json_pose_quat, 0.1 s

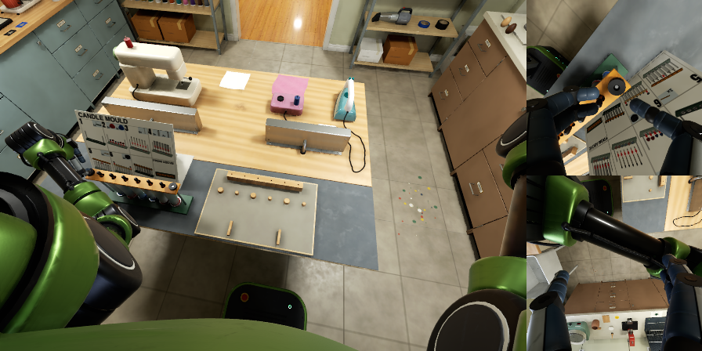R 234 -340 1588, 0 0 -100, 100 0 0, 126, tips 0 -75 146, 12 74 147, -12 74 147. L 430 743 1070, -1 -2 -100, 76 65 -3, 38, tips 0 28 129, 12 -27 130, -12 -27 130. Base. Head 10 59. Camera 101 14 1769, 51 9 -86, 18 -98 0
{"right": {"position": [0.234, -0.340, 1.588], "rotation": [0.001, -0.707, -0.707, 0.002], "gripper": 0.126, "thumb": [0.000, -0.075, 0.146], "index": [0.012, 0.074, 0.147], "middle": [-0.012, 0.074, 0.147]}, "left": {"position": [0.430, 0.743, 1.070], "rotation": [0.001, -0.421, -0.907, 0.014], "gripper": 0.038, "thumb": [0.000, 0.028, 0.129], "index": [0.012, -0.027, 0.130], "middle": [-0.012, -0.027, 0.130]}, "base": [0.000, 0.000, 0.000], "head": [0.182, 1.026]}

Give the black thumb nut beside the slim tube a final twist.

{"right": {"position": [0.234, -0.341, 1.588]}, "left": {"position": [0.430, 0.749, 1.057], "rotation": [0.004, -0.410, -0.912, 0.009], "thumb": [0.000, 0.029, 0.129], "index": [0.012, -0.027, 0.131], "middle": [-0.012, -0.028, 0.130]}}
